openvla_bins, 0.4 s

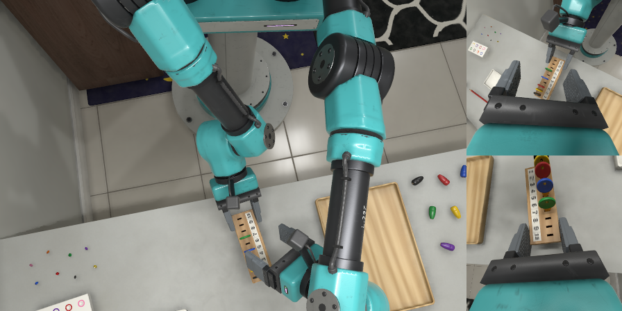R 23 137 938, 26 90 36, -95 31 -8, 50. L 66 170 789, -66 -34 67, 74 -47 48, 77. Camera 1007, 0 -25 -97

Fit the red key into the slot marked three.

145 145 127 128 146 199 108 128 127 128 127 129 128 255
